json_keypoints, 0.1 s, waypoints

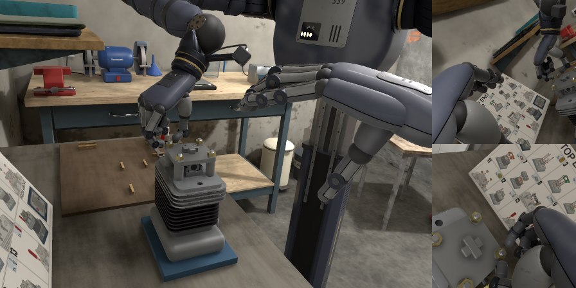R 518 -83 1056, 0 0 -100, 100 1 0, 11, tips 17 29 106, 18 65 108, 6 43 74, -10 40 66, -21 39 59. L 594 196 1166, 3 -65 -76, -4 76 -65, 96, tips 15 12 123, 21 -106 124, 4 -107 125, -13 -107 121, -28 -103 103. Base. Camera 895 335 1286, -72 -58 -36, -65 76 7
{"right": {"points": [518.0, -82.7, 1176.2, 502.9, -82.8, 1056.2, 533.4, -82.6, 1056.2], "thumb": [17.3, 28.8, 106.1], "index": [17.7, 65.4, 107.8], "middle": [6.1, 43.4, 73.7], "ring": [-9.9, 40.1, 65.8], "little": [-21.3, 39.3, 59.2]}, "left": {"points": [590.0, 273.3, 1257.3, 591.8, 240.1, 1128.2, 595.9, 151.6, 1203.2], "thumb": [15.3, 12.4, 122.9], "index": [21.3, -105.8, 124.2], "middle": [4.4, -106.6, 125.0], "ring": [-12.6, -106.9, 121.5], "little": [-27.9, -103.0, 103.0]}, "base": [0.0, 0.0, 0.000]}

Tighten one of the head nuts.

{"right": {"points": [517.4, -82.7, 1192.0, 502.9, -83.9, 1072.0, 532.3, -81.4, 1072.0], "thumb": [16.5, 29.7, 107.3], "index": [17.3, 65.5, 107.8], "middle": [6.1, 42.9, 72.9], "ring": [-10.0, 40.0, 65.5], "little": [-20.9, 39.3, 58.9]}, "left": {"points": [589.8, 274.2, 1257.8, 591.2, 241.3, 1128.6, 595.7, 152.7, 1203.3], "thumb": [15.8, 11.6, 123.5], "index": [21.3, -106.0, 124.3], "middle": [3.9, -106.0, 125.4], "little": [-28.1, -104.7, 102.5]}}
